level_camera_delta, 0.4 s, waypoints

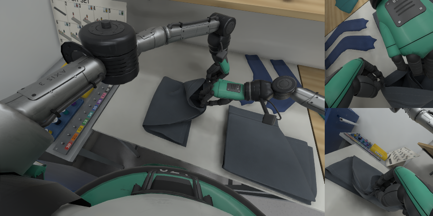R 161 431 267, -35 93 11, -88 -37 31, 0, tips 13 44 122, 24 56 126, 3 59 127, -12 50 121, -28 50 109. L 190 433 388, -37 93 6, -91 -38 15, 0, tips 20 -48 121, 24 -59 126, 4 -49 122, -12 -50 121, -28 -51 110. Base. Head 8 55. Camera 1319, -1 87 50, 100 1 0

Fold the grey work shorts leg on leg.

R515531494500500500500t507532482i495477489m502484492r501496498l500500500 L514531496500500500500t500473484i496524489m500504498r500500500l500500500 B500500500 E499500
